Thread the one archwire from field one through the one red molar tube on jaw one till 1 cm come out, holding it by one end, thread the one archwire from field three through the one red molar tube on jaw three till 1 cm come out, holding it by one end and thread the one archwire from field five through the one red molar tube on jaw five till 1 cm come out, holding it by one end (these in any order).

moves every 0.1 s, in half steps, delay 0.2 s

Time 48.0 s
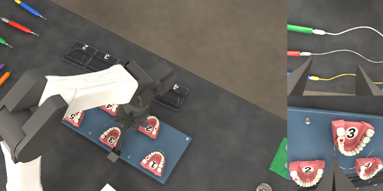C558 R496727364491596527402488513000 L374709465502600499421502561075

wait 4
R492496498498502504500
R486494493496500505500
R484494491494500506500
R483494490
R487496487493500504500
R491496487491500501500
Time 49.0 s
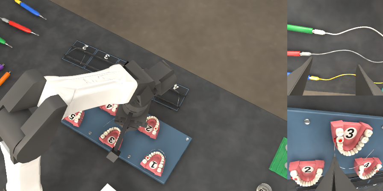C558 R496726363491596526402487513000 L374709465502600499421502561075

R494496487
hold
hold
hold
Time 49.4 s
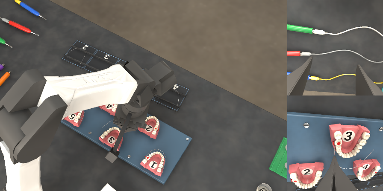C558 R495726362490596525402486514000 L374709465502600499421502561075

hold
R491500487493498500500
R488506479489496502500
R485506474489494502500
R484506472488492503500
R483506471488492503500
R483504471486492504500
